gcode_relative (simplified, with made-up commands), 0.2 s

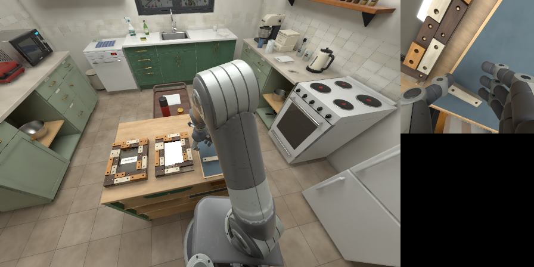R 502 170 95, 5 -5 -100, 72 -69 7, 50, tips 0 -37 176, 30 36 178, 0 36 178, -30 35 178. Base. Camera 16 160 814, 63 3 -78, 4 -100 0

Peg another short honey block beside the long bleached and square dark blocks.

G91 G1 X18.0 Y-32.4 Z-0.3 A0.5 B0.4 C8.5 S50.2
